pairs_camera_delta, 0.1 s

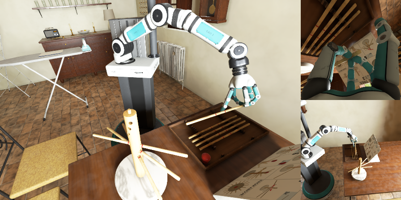R 438 29 673, 20 97 10, 27 4 -96, 6, tips 0 -10 131, 89 -29 145, 6 10 132, -6 10 133, -97 -32 142. Base. Camera 589, -7 -83 -55

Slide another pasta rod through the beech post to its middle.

position x=-13 y=-6 z=-51 rotation rx=-0.5 ry=+2.2 rz=+1.3 grip=-6 thumb thumb_x=+0 thumb_y=+15 thumb_z=-13 index index_x=+1 index_y=+0 index_z=+0 middle middle_x=-8 middle_y=-14 middle_z=-14 ring ring_x=+9 ring_y=-15 ring_z=-15 little little_x=-2 little_y=-1 little_z=-2
